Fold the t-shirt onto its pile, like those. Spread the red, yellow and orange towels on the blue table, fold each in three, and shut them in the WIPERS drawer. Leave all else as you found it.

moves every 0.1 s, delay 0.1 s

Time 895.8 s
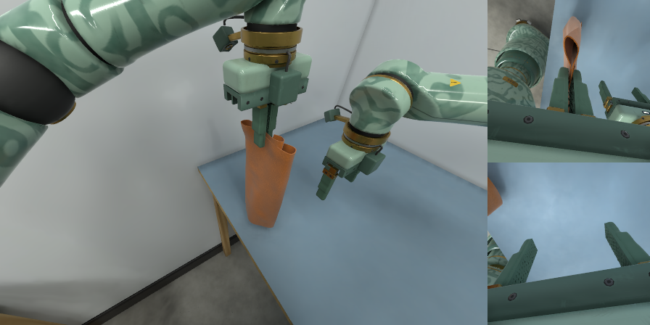C543 R554583317499600500585501553090e617525282 L508549313500600500585500553004e442518298 E497543

hold
hold
hold
hold
hold
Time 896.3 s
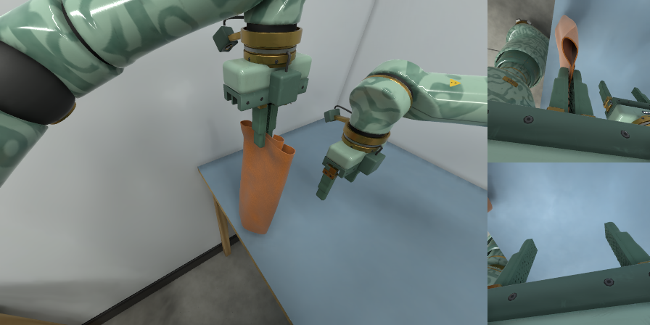C543 R554583317499600500585501553090e617525282 L508549313500600500585500553004e442518298 E497543

hold
hold
hold
hold
hold
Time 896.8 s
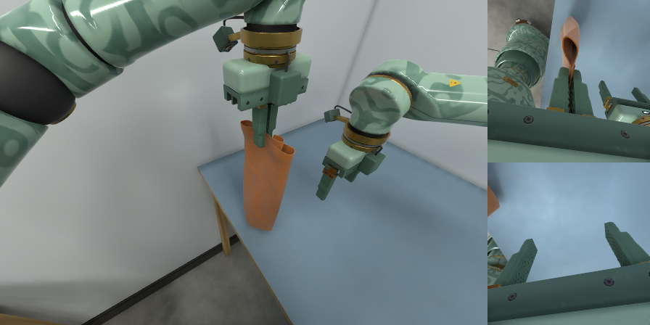C543 R554583317499600500585501553090e617525282 L508549313500600500585500553004e442518298 E497543

hold
hold
hold
hold
hold
